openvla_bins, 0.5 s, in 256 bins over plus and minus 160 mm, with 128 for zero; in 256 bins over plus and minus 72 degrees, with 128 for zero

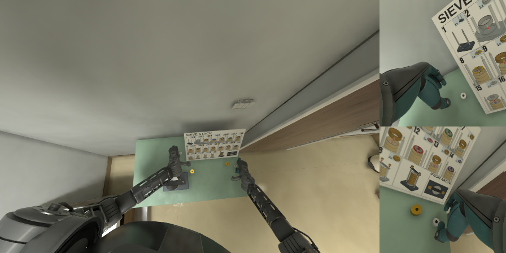R 366 305 980, 1 32 95, 27 -91 30, 19, tips 17 23 107, 17 71 108, 7 43 74, -10 40 66. L -96 199 932, -1 33 94, 26 91 -32, 35, tips 15 -22 125, 23 -72 125, 6 -72 126, -10 -40 66. Base. Head 14 69. Camera 1847, 0 -36 -93

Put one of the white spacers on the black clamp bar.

128 128 128 128 128 128 50 128 128 128 128 128 128 128 128 128 128 128 128 142 139 188 129 130 134 95 128 128 128 128 128 128 128 128 128 128 128 128 128 128 128 128 128
